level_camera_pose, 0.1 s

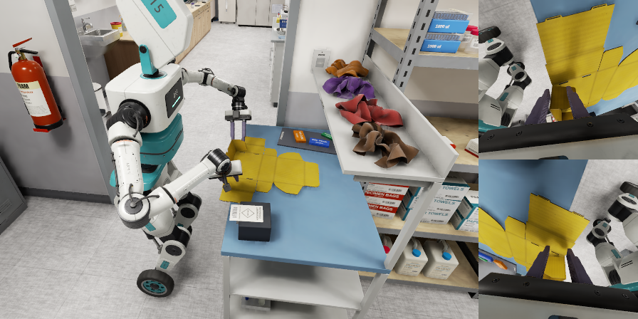R -19 757 910, 15 80 58, -98 19 -1, 44. L 13 759 1194, 2 80 -60, 96 -18 -22, 42. Base. Camera 1621, 1 58 81, 100 -2 0
R495689477515580558402519499044 L503690549502580440596482478042 B500500500

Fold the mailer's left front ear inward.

R501689476516585549406529481048 L509690549505585448588472462046
